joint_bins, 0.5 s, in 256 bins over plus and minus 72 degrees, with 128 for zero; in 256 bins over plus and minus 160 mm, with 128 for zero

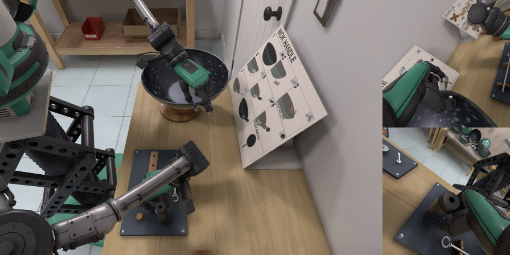R joints 40 66 -58 96 88 -105 -137, 309 -364 17, -1 -10 -100, -97 23 -1, 11, tips 15 28 125, 15 65 125, 7 44 74, -10 40 66, -21 39 60. L joints 95 17 -108 91 59 -23 39, 499 -153 154, 14 -24 -96, -50 82 -28, 31, tips 15 -15 124, 16 -77 125, 6 -45 63, -10 -43 56, -22 -42 51. Torso joints 304. Base. Camera 341 -603 646, 17 60 -78, 96 -29 -1

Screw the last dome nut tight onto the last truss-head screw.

128 128 128 128 128 128 128 31 128 128 128 128 128 128 128 128 128 128 128 128 128 128 128 129 127 128 128 130 128 127 42 128 128 128 128 128 128 128 128 128 128 128 128 128 128 128 128 128 128 128
